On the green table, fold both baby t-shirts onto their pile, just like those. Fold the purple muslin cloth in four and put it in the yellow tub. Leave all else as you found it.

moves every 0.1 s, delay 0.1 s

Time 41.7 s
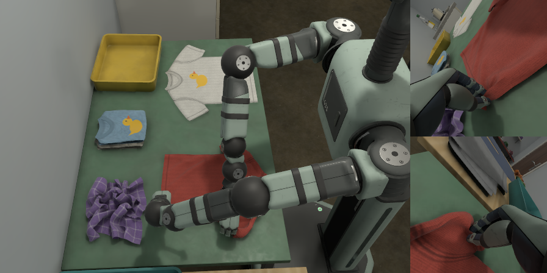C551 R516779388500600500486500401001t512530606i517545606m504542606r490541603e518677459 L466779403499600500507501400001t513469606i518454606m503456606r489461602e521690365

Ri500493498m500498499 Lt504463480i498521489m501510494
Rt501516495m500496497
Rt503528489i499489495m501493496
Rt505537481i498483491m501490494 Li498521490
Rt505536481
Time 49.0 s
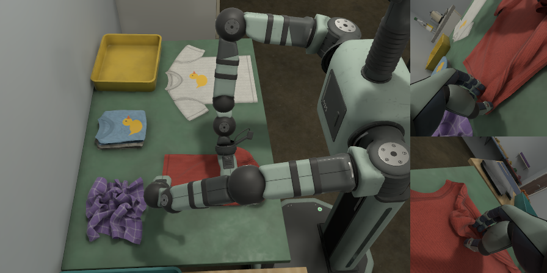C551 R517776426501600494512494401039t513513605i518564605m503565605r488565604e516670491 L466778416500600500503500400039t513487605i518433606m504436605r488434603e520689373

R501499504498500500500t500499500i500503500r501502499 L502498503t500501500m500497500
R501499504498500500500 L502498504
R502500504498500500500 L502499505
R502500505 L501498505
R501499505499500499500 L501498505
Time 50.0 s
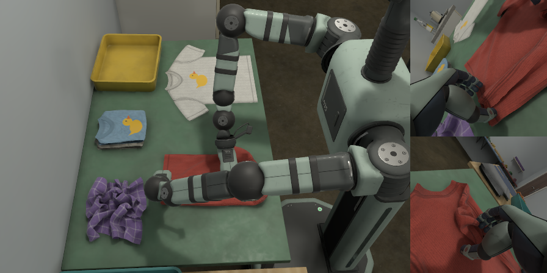C551 R517776431502599490512490401047t513509604i518569605m504569605r490569602e516671496 L466777421500600500503500400046t513490605i518431605m504431605r489431602e520690375

R502499516e504501516 L501497513500498500500
R502498517e504499515 L501496513500497500500
R502496517 L502493513500497501500
R502491515501503501500 L504488511500495501500
R504486514503506501500 L507484508500492500500
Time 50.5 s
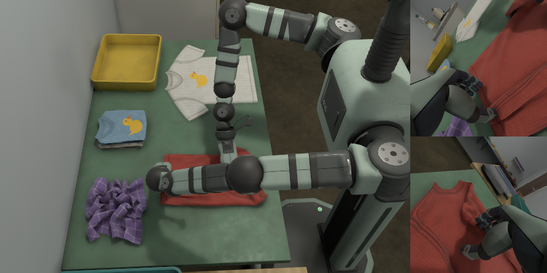C551 R517775440501599490511490401047t513509604i518569605m504569605r490569602e519668504 L466775428500600500508500400046t513490605i518431605m504431605r489431602e520686379

R503481513504508500500 L509480506500490500500
R502479514503509500500 L511480504500490500500
R501479515503510500500 L513482500500492500500
R500481516503510500500 L514484496500493500500
R499482518502510500500 L515486492500493500500
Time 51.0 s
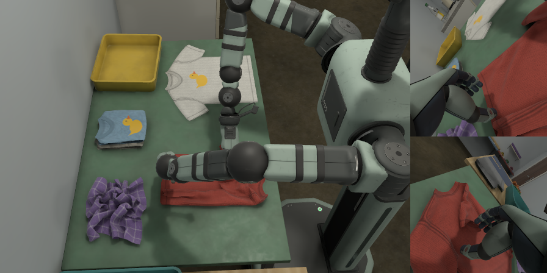C551 R518766447500600495497495400047t513509604i518569605m504569605r490569602e523659510 L470767431500600500523500403046t513490605i518431605m504431605r489431602e520673377

R499483519502509500500 L517487489500494500500e503481483
R498483520502510500500 L519488484500495500500e504482480
R497482521502511499500 L521488481501495500500e506480481
R496482523501511499500 L522489477500495500500e507480480
R496484522501510500500 L522491476500496500500e507484480
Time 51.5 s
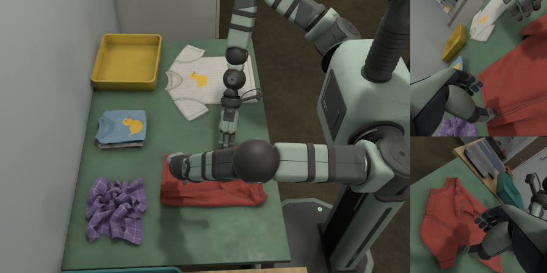C551 R516757458500600499478499402047t513509604i518569605m504569605r490569602e531649519 L479760424500600500534500406046t513490605i518431605m504431605r489431602e522660368

R498490513501506500500 L514495484
R500497504
hold
R500500500500500500500 L500500500
hold
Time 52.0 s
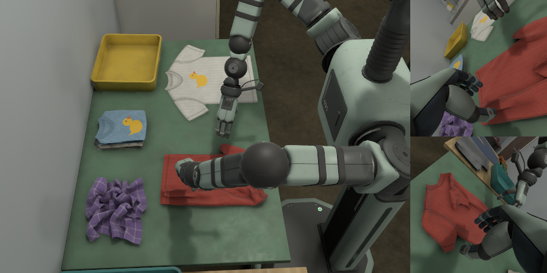C551 R515753464500600500469500405047t513509604i518569605m504569605r490569602e537646524 L484758418500600500537500407046t513490605i518431605m504431605r489431602e524655362

hold
R502499498
R502499498
hold
hold
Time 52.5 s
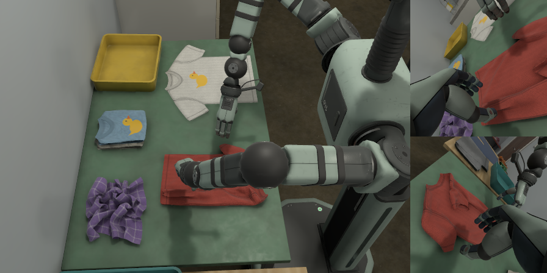C551 R515753464500600500469500405047t513509604i518569605m504569605r490569602e537646524 L484758418500600500537500407046t513490605i518431605m504431605r489431602e524655362

hold
R495499501t500504500i500496500m500497500r500496500 L509498500t500496500i500503500m500503500r500504500
R487499503500499500500t500508500i500493500m500493500r500493500 L517497500t500494500i500505500m500505500r500505500
R478499505t500511500i500490500m500490500r500490500 L526496501500501500500i500505500r500505500
R471500507500498500500t500505500i500495500m500495500r500495500 L533496502500503500500t500495500i500505500m500505500r500505500
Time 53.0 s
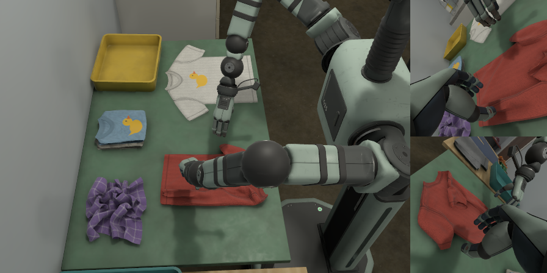C551 R511753465500600500470500405038t513514605i518564605m504565605r490564602e537646523 L489757418500600500537500407039t513486605i518434605m504435605r489435602e525654361

R466501507500497500500t500504500i500496500m500496500r500495500 L538495504500504500500t500498500i500502500m500501500
R463502505500496500500i500499500m500499500 L540496506500504500500t500488498i500507499m500503499
R464502503500496501500t501511498i500494499m500497500 L538498507500505500500t499499500i500502500m500502500
R466503502501497501500t500501500i500498500 L533499508500506499500t500494499i500505499
R470503500501497500500t500505499i500497500 L528499510500506499500t500504501i500499501
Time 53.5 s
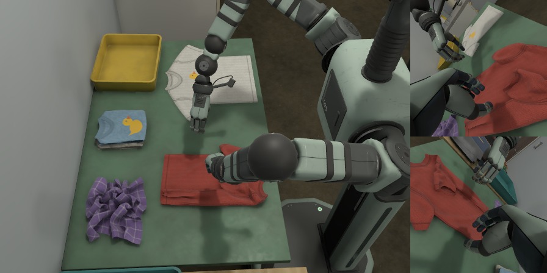C551 R491754468500600500477500403020t513524604i518556605m504558605r490558602e530650518 L509755422500600500529500404027t513479604i518440605m504439605r490439602e527647362

R472504499500496500500t499497501i500501501 L523500512500506500500i500499500
R475505495500495501500 L518502518500507500500
R476507491500495501500 L515505526500508500500e494508519
R478510487500495500500 L513508533500508500500e492513525
R480512485500495500500 L511511538500509500500
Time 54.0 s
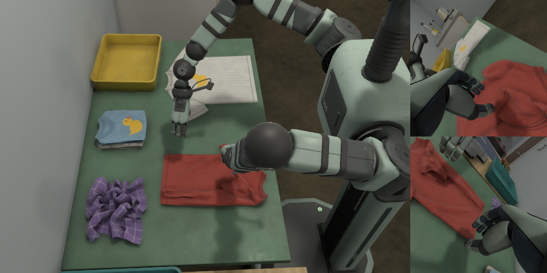C551 R478758465500600500484500401023t512522605i518557606m504557605r490558602e524656512 L518757431500600500517500401030t513482605i518440605m504439605r490439602e526648368

R482513484500495500500 L509513540500510500500
R484514484500495501500 L508514540500510500500
R487515485500496501500 L507514538501509500500
R490516488500497500500 L506515534501508500500
R492516490500497500500 L504516529500507500500
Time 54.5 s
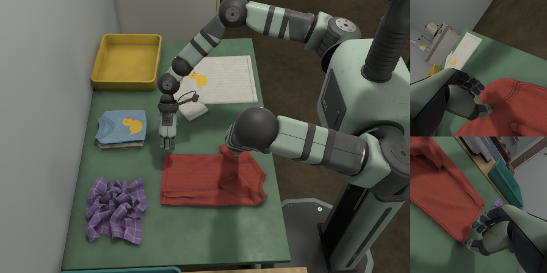C551 R469766457500600500493500400023t512521605i518557606m504557605r490558602e518668502 L522764452500600500500500400030t513482605i518440605m504439605r490439602e523657386

R494515492 L503516523500507501500e498525516
R496512494500498501500 L502513517500505501500e498521507
R498508496 L502508511500503500500e498517503
R500503498 L501504505
hold
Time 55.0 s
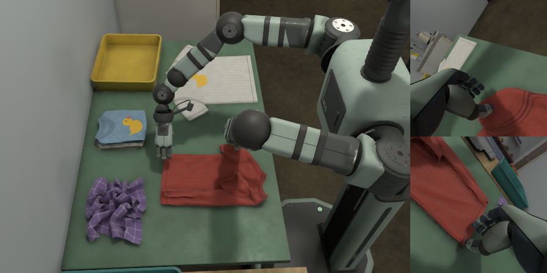C551 R466773454500600500497500400023t512521605i518557606m504557605r490558602e516678497 L523771463500600500490500400030t513482605i518440605m504439605r490439602e522668394

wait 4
R501499499 L500499498
hold
hold
hold
R501502499 L500502499
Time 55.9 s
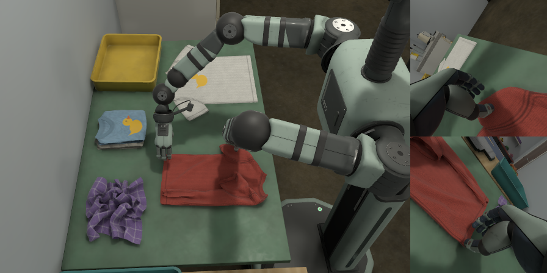C551 R466773454500600500496500400023t512521605i518557606m504557605r490558602e516678497 L522771462500600500491500400030t513482605i518440605m504439605r490439602e522668393

R501504499 L500505499
R501507498 L501509499
R502510498 L502512499
R502512498 L502513499
R501511498 L501512499e498517497
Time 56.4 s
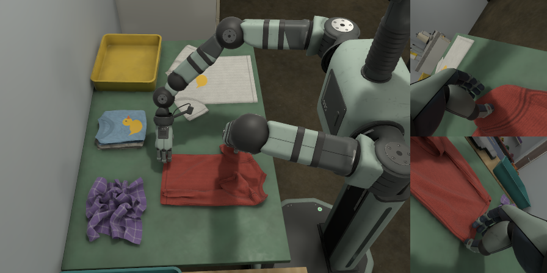C551 R466777454500600500497500400023t512521605i518557606m504557605r490558602e516683496 L522776462500600500491500400030t513482605i518440605m504439605r490439602e522673394

R501508498 L501510500e498515494
R501505498 L500507499e498513495
R501502498
hold
Ri500501500 L501503499t499500500
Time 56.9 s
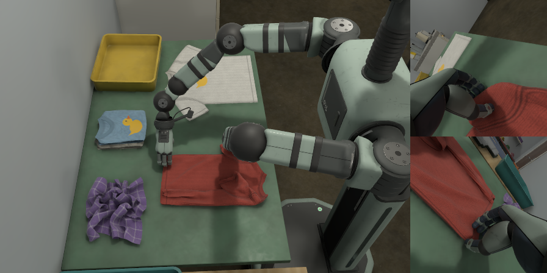C551 R466780453500600500497500400023t512521605i518557606m504557605r490558602e516686495 L522779462500600500491500400030t513482605i518440605m504439605r490439602e521677393

hold
Rt500503500i500498500m500499501r500498500 Lt499498500i500501500m500501500r500502500
R501501500t500506500i500495500m500496501r500494500 Lt500495500i500504500m500505500r500505500
Rm500496500 Lr500505500
Rt500506500i500494500m500495500r500494500 Lt500495500i500504500m500505500r500505500
Rt500505500i500494500m500495500r500494500 Lt500494500i500504500m500505500r500505500
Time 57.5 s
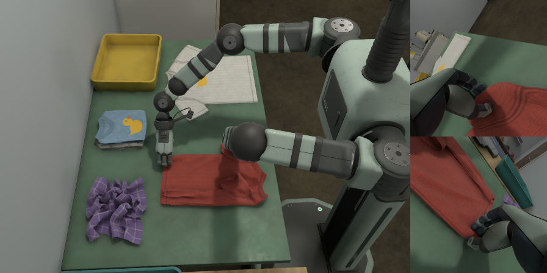C551 R466780453499600499497499400013t512527605i518552606m504553605r490552602e516686494 L522779462500600499491499400024t513480605i518443605m504444605r490444602e521677393

Rt500505500i500494500m500495500r500494500 Li500504500m500505500r500505500
Rt500505500i500494500m500495500r500494500 Lt500499500i500504500m500505500r500505500
Rt500506500i500493500m500495500r500494500 Li500505500m500505500r500505500
Rt500506500i500493499m500495500r500494500 Li500505500m500505500r500506500
R502502501t500507499i500492498m500495500r500494499 Li500505500m500505500r500506500
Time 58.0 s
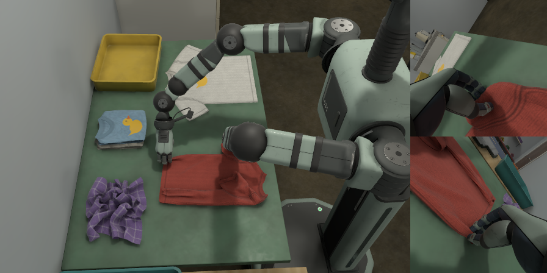C551 R466780453499600499497499400002t513532605i518546606m504547606r489544603e516686494 L522779462500600499491499400017t513479605i518449605m504451605r489450602e521677393

Rt500509499m500494500r500495499 Li500505500m500505500r500506500
Rt500505498i499497499m500494499 Li500505500m500505500r500506500
Rt501513496i499493498m500497498 Li500505500m500505500r500506500
Rt502527490i498485494m500492496 Li500505500m500505500r500505499
Rt505538482i497479489m501489494 Li500506499m500505500
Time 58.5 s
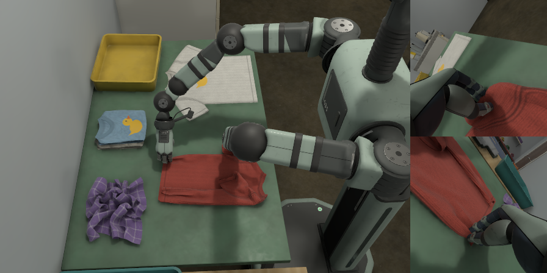C551 R466780453499600499497499400000t512532606i518543606m503544606r489538602e516686495 L522779462500600499491499400010t513479605i518456606m504458606r489459603e521677393

Rt505540480i497478489m501488494
Lt501485497i499506498m500503498r500501500
Rt505539480 Lt502472491i498512495m500506496
Lt504463484i498517491m501509494
hold
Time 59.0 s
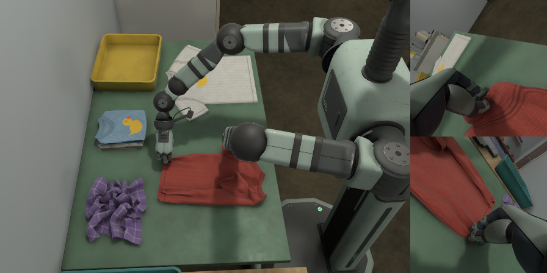C551 R466780453499600499497499400000t513533606i519543606m506544606r489538602e516686495 L522779462500600499491499400000t513474604i518461604m503462605r489462602e521677393

Lt504467484i497517490m502509495
hold
Li498518490
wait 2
R502501501 L501499499
R502499501 L501495499
R502496502 L501490499501499500500
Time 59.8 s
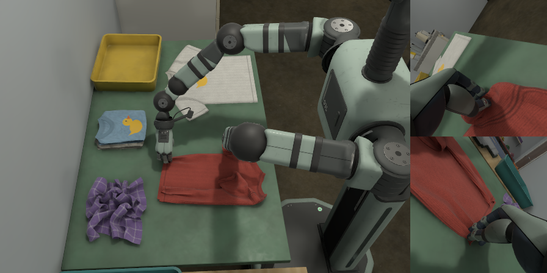C551 R466780453499600499497499400000t513534606i519543606m506544606r489538602e516686495 L522779462500600499491499400000t513472604i518460605m503462605r489462602e521676392

R502492502 L501485497
R501489501 L500482495500498500500
R501489500 L501481494500498500500
R501491498 L501482492500498500500
R501493497 L500484489500498500500
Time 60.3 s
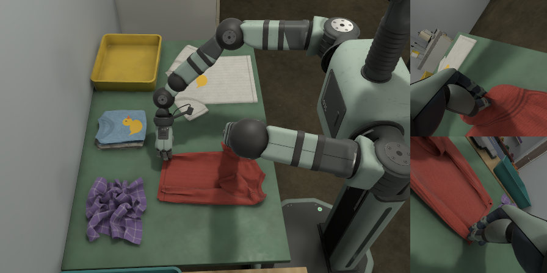C551 R466776454500600500496500400000t513534606i519543606m506544606r489538602e516682496 L522772461500600500493500400000t513472604i518460605m503462605r489462602e521670390

R501494495 L500486485500498500500
R501494494 L500487482500497500500
R501494492 L500488479500497500500
R501495491 L501490477500497500500
R501497491 L501494477500497500500
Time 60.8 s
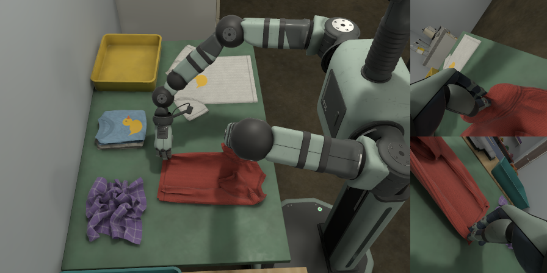C551 R465773451500600500497500400000t513534606i519543606m506544606r489538602e516679495 L521764452500600500498500400000t513472604i518460605m503462605r489462602e522661380

R501498491 L500497478500497500500
R500500491500499500500 L500501479502497500500
R500501490500498500500 L500505479503497500500
R501503490500498500500 L500508479504497500500
R501503490500498500500 L500510479505496500500
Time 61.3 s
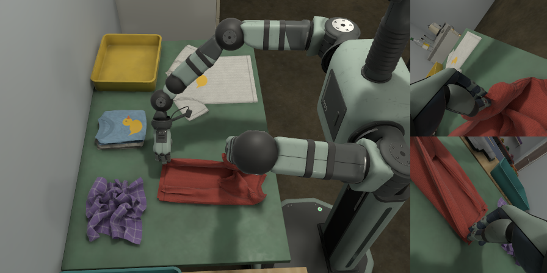C551 R465773446500600500498500400000t513534606i519543606m506544606r489538602e515681491 L521764441500600503504503400000t513472604i518460605m503462605r489462602e521662370

R501504491 L500512480506496500500e500520471
R501504492 L500513482506497501500
R501505493 L501513485506498501500
R501505495 L501512489505498501500
R501504497 L501511492504498500500
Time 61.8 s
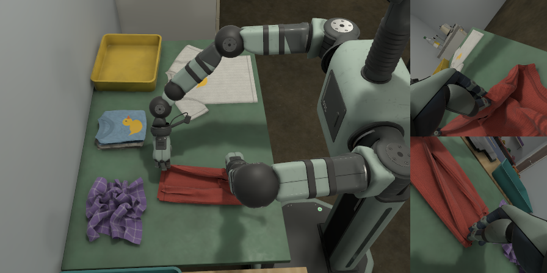C551 R465776442500600500500500400000t513534606i519543606m506544606r489538602e515684488 L521770432499599512509512401000t513472604i518460605m503462605r489462602e522670359

R501503498 L501508495503499500500
L501505497502499500500
Li497519489
hold
hold
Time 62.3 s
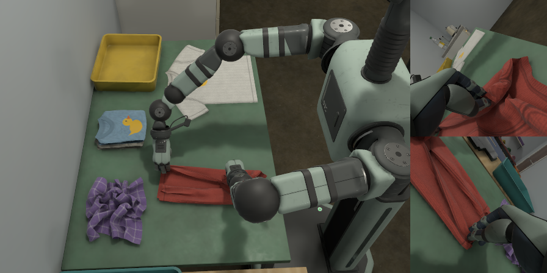C551 R465777441500600500500500400000t513534606i519543606m506544606r489538602e515686487 L521774430498599517511517402000t513472604i518460605m503462605r489462602e522675355

hold
hold
R501500501 L502499502
hold
hold
L501500500
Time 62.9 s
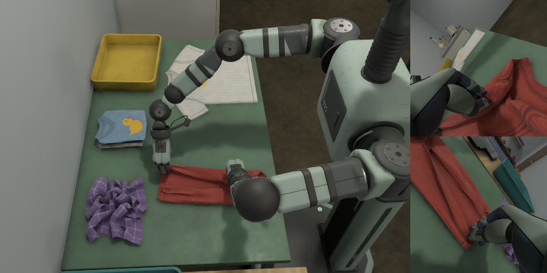C551 R465777441500600500500500400000t513534606i519543606m506544606r489538602e515686487 L521774430498599517511517402000t513472604i518460605m503462605r489462602e522675355

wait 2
L501500501
L502500503501501500500
L502501506
L502502507501501501500
L501502508502502501500
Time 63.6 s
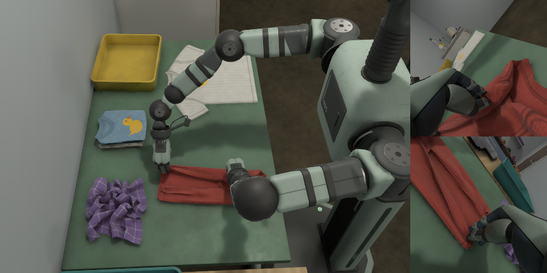C551 R465777441500600500500500400000t513534606i519543606m506544606r489538602e515686487 L521774432499598518510518402000t513472604i518460605m503462605r489462602e522676356

R501500500 L501502508
L502502507501501500500
L502501505501501500500
L501500503
hold
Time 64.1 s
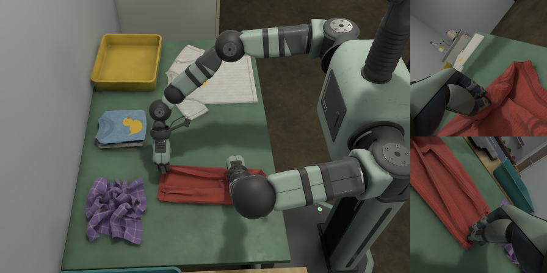C551 R464778442500600500500500400000t513534606i519543606m506544606r489538602e515686487 L522775436499598521507521402000t514472604i518460605m503462605r489462602e521678359

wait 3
Rt504538480 Lt503469485i497519490
Rt503527488i497487494m498494496r499506502 Lt502478491i498510495m501501498r499494501
Rt500501498i499506500m498510499r499515502 Lt500499498i500490501m500489500r499483502
Rt500481499i500521500m499521499r499525501 Lt499516500i500476501m500472501r500471501
Rt501476499i503524499m498525500r500522500 Lt499521501i500474500r501475499
Rt500474499i502521499m499518500r501514499 Lt499521501i499482499m500483499r501485498
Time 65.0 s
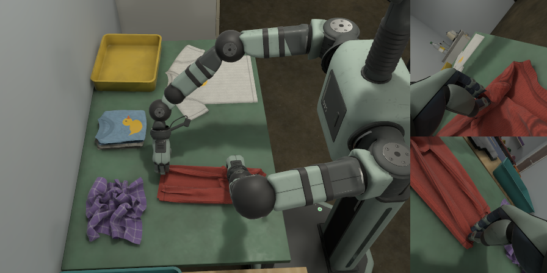C551 R464778442500600500500500400015t513528605i517555606m505557605r488556604e515686487 L522775436499598521507521402018t513476604i518446606m503445606r488442604e521678359

Rt500487499i500510499m499508500r501508499 Lt500510500i499490499m500491499r501494499
Ri500503500r501505499 Lt500502500i500496500
hold
Ri500499500 Lr500499500
Rr500501500
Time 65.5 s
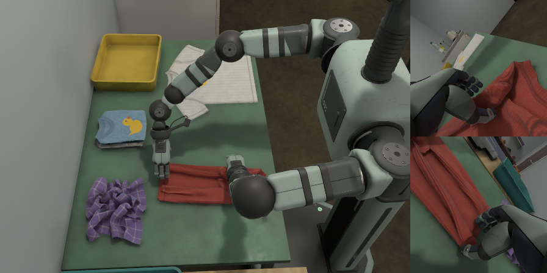C551 R464778442500600500500500400047t513510604i518569605m503569605r490569602e515686487 L522775436499598521508521402046t513490604i518431605m503431605r490431602e521678359

R502499499 L501499499
R502499498 L501499498
R502499497
R501498497 L501499498499500500500
R501498497 L501499497
R501498497 L501500497
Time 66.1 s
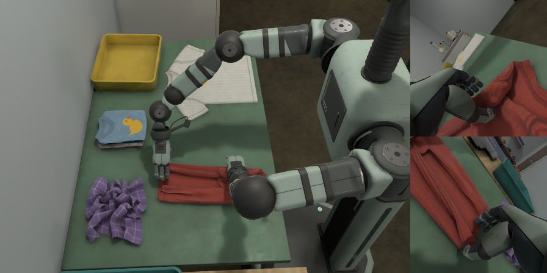C551 R464778441500600500500500400047t513509604i518569605m503569605r490569602e515686487 L522775435499598520508520402046t513490605i518431605m503431605r490431602e521678358

R502499496 L501500496
R502499495 L501499496499500500500
R502498495 L501499496
R501498495 L502499496499500500500
R501498495 L502499495499500500500
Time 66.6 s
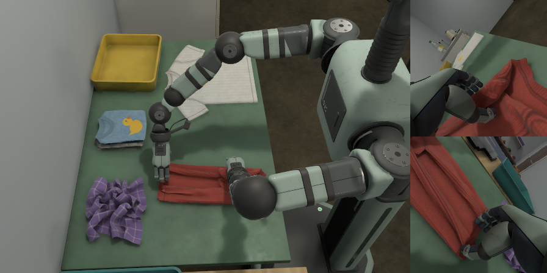C551 R465777438500600500500500400047t513509604i518569605m503569605r490569602e515686485 L522775433499598519508519402046t513490605i518431605m503431605r490431602e522677358

R501498494 L501499495
R501498493 L501498494499500500500
R502498491 L501498492498500500500
R502497488500501500500 L501497490
R502496486500502500500 L501496488498500500500
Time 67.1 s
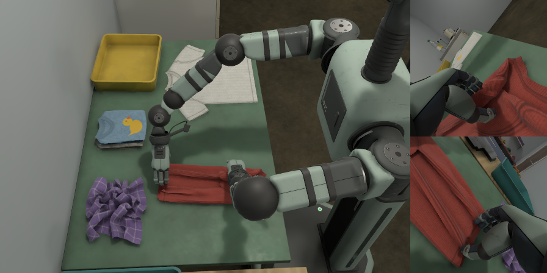C551 R464777434500600500500500400047t513509604i518569605m503569605r490569602e515686482 L522775429499599516508516402046t513490605i518431605m503431605r490431602e522674355

R502496488500502500500 L502494486498500500500
R502494492500503501500 L501492486498499500500
R502488497500505501500 L500486487497497500500
R503481499500508500500 L499479487495494500500
R505478501500509500500e500477512 L499476486495491499500
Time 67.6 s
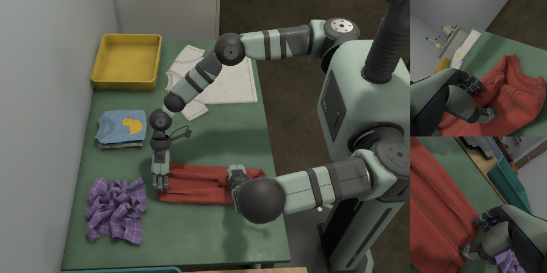C551 R465774429500600500494500400047t513509604i518569605m503569605r490569602e515683481 L522771423499599513510513401046t513490605i518431605m503431605r490431602e524669352

R507477501500510500500 L497477486496489499500
R507478504500510500500 L495480485496489499500
R507480507500510500500 L493482484497489499500e510482488
R508483514500510500500 L491484483497489499500e511485486
R510484520500510500500 L490485482498489499500e511485488
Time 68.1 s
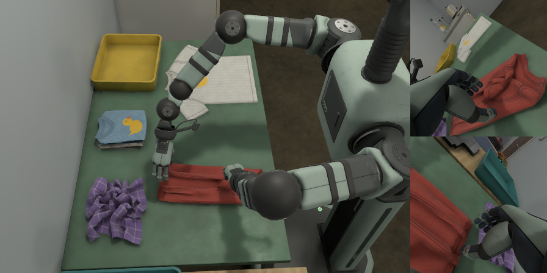C551 R467763431500600500476500403047t513509604i518569605m503569605r490569602e516669488 L519760414499600505528505404046t513490605i518431605m503431605r490431602e529656346

R511484527500510500500 L489486482498489500500e511485490
R512484531500510500500 L488487482498489500500e511487491
R513485536500510500500 L485489480498489499500e511489490
R514486540500511500500 L483490479498488499500
R514487544500511500500 L482491478499488500500
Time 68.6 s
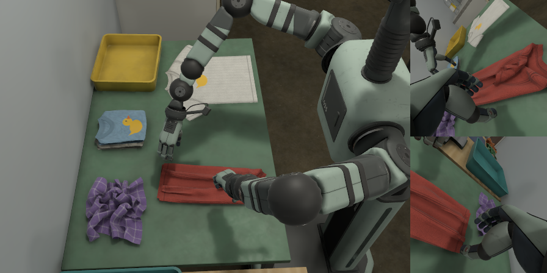C551 R473754448500600500456500410047t513510604i518569605m503569605r490569602e523655506 L511752403500600501549501413046t513490605i518431605m503431605r490431602e537647339

R515488544500511500500 L483493479499488500500
R511492530500507500500 L488496486500492500500
L496498494
hold
L500500499
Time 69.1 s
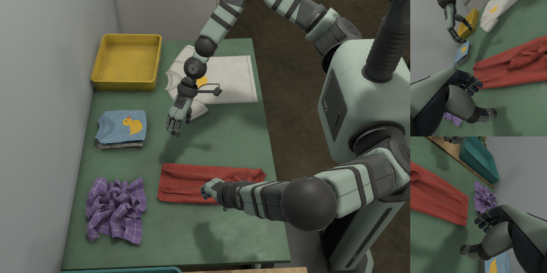C551 R478750463499600500445500416047t513510604i518569605m503569605r490569602e529651516 L505750396500600500561500421046t513490605i518431605m503431605r490431602e539646336

hold
hold
L504499505499502500500t500503500i500497500m500497500r500497500
R501499501 L505500509498504499500t500507500i500493500m500493500r500493500
L507501514498507498500t500510500i500490500m500490500r500490500
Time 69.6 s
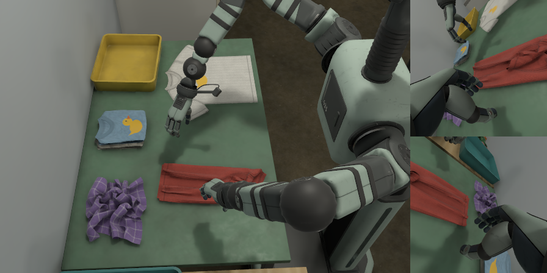C551 R478750462500600500446500416047t513510604i518569605m503569605r490569602e529651516 L505750396500600500560500420047t513490605i518431605m503431605r490430602e539646337

L509502518497510498500t500510500i500491500m500491500r500491500
L511504522496512498500
L513506524495514498500t500503500
L514508525494514497500
L514509526493513497500
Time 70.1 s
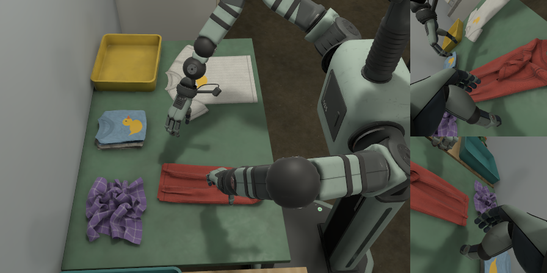C551 R477750463500600500446500416047t513510604i518569605m503569605r490569602e529651516 L510752406503600493544492410069t512502605i518420606m503420605r490420603e533644348

L514511526493513498500
L515512526493513498500
L516512527492513498500
L516514528490514498500
L516518527490513499500
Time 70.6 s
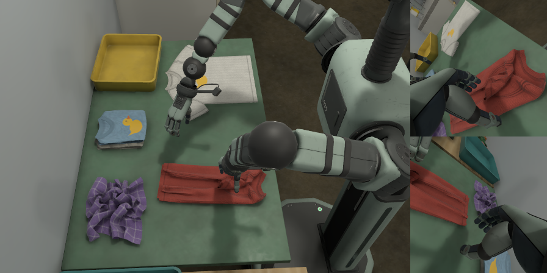C551 R477750463500600500446500416047t513510604i518569605m503569605r490569602e529651516 L517758420505598479520478404069t512502605i518420606m503420605r490419602e527646369

L515521525491511500500
L511523515494507500500
L505522505498503500500
L501518498
L500514497
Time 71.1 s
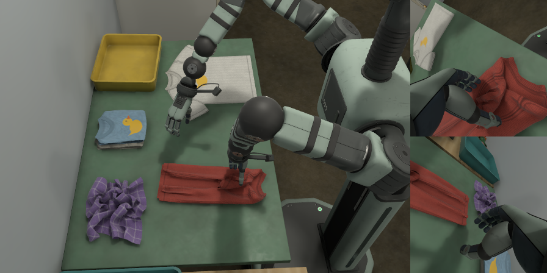C551 R478750463500600500446500416047t513510604i518569605m503569605r490569602e529651516 L523770430501594465504465406069t512502605i518420606m503420605r490419602e524655388

L501508496500500500500e496509495
L501502493e498503494
L501498488e499499491
L502498484
L502498480
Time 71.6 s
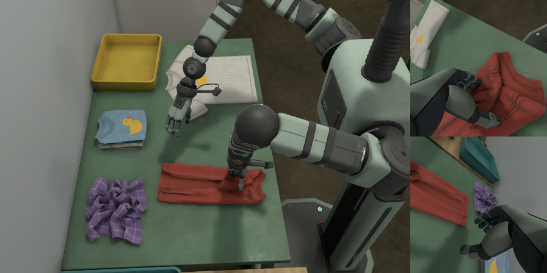C551 R478750463500600500446500416047t513510604i518569605m503569605r490569602e529651516 L523773426501594465504465406070t512502605i518420606m503420605r490419602e523656385

L502498478
L502498476
L503498476
L503497476
L503497476
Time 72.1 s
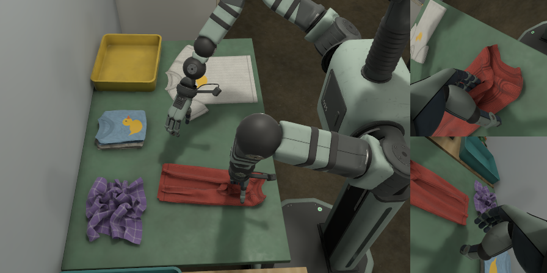C551 R477750463500600500446500416047t513510604i518569605m503569605r490569602e529651516 L524772415501594466504466406070t512502605i518420606m503420605r490419602e523654378

L502497478
L502496479
L500492482502497500500
L499488484503494500500
L498485486504491501500
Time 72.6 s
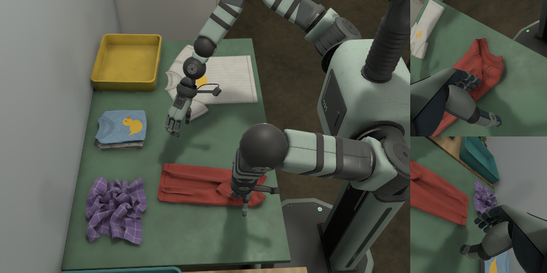C551 R477750463500600500446500416047t513510604i518569605m503569605r490569602e529651516 L524770404502594467505466406070t512502605i518420606m503420605r490419602e525651369

L497484489505490501500
L498486492504492501500
L499490494503494500500
hold
L500498500
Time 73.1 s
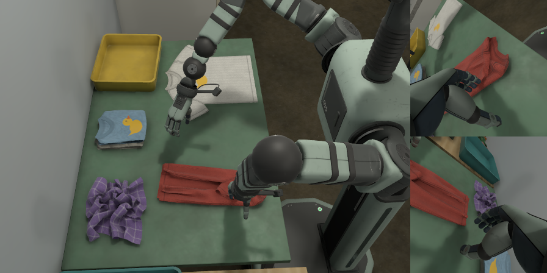C551 R478750463500600500446500416047t513510604i518569605m503569605r490569602e529651516 L523763399505596474519473406070t512502605i518420606m503420605r490419602e529646358

hold
hold
hold
L501500499
R501499499499501500500t500504500i500496500m500496500r500496500 L497500499501499500500t500497500i500503500m500504500r500503500
